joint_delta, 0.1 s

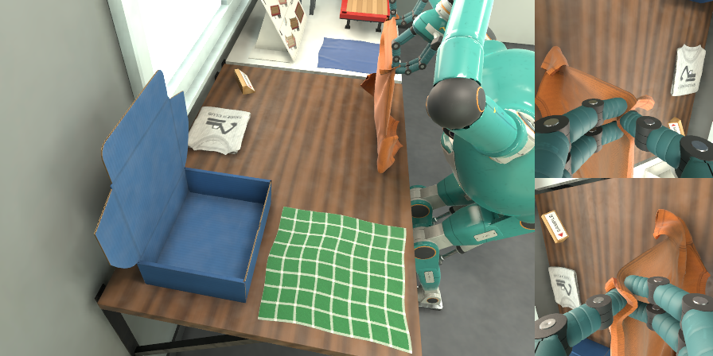R joints 155 71 -55 120 117 -112 -90, 370 -137 325, 46 0 -89, -89 -1 -46, 0, tips 0 -5 142, 12 8 144, -12 7 144. L joints 156 71 -56 121 -63 112 91, 367 135 326, 47 0 -88, 88 -1 47, 0, tips 0 5 142, 12 -6 144, -12 -7 144. Torso joints 315. Base. Camera 514 1051 825, 13 -68 -72, -98 -20 1

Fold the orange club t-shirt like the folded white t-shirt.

R494498498501493504499500t500524484i500480490m500480490 L493504499503493496496500t500475483i500519490m500521489 B500500500
